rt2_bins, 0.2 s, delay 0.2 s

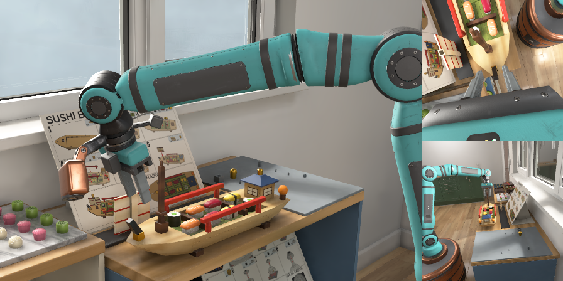R 600 380 154, 2 -34 -94, -100 -5 0, 42. Camera -448 1062 596, 74 -62 -25, -64 -77 2

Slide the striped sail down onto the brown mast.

0 128 128 125 128 127 129 157
